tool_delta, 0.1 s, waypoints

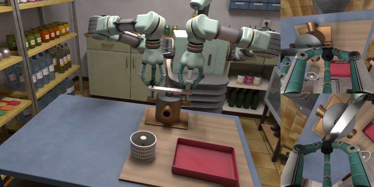R 63 383 887, 5 100 -1, -13 -1 -99, 27, tips 0 -23 145, 19 11 145, -18 10 145. L 209 384 859, -4 100 1, 97 4 24, 27, tips 0 22 146, 18 -11 145, -19 -10 146. Base. Camera 1446, 1 44 90, 100 -3 0

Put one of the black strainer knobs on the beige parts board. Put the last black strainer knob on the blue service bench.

R500500500501500480485t500514494i483489491m517491491 L500501500500500480486t500478489i476516485m525517483 B500500500
